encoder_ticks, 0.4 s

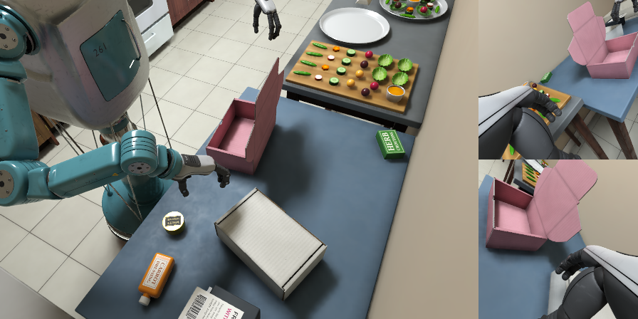R joints 37 46 -25 101 63 -72 -14, 518 -269 125, 1 0 -100, 77 64 1, 76, tips 15 1 124, 21 92 125, 4 92 125. L joints 17 66 -7 93 97 -61 -29, 470 405 144, 0 -22 -97, -85 51 -11, 67, tips 16 -6 124, 21 -88 125, 4 -88 125. Torso joints 325. Base. Camera 783 -652 790, -25 57 -78, 94 33 -5
2468,2566,1766,3198,2759,1232,1893,76,15,1,124,21,92,125,4,92,125,2237,2801,1970,3106,3148,1358,1720,67,16,-6,124,21,-88,125,4,-88,125,325,0,0,2048

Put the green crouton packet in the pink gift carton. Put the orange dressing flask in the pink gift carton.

2468,2572,1770,3199,2757,1225,1909,76,15,0,124,21,92,125,4,92,125,2215,2815,1989,3098,3158,1363,1728,67,16,-6,124,21,-88,125,4,-89,125,325,0,0,2048
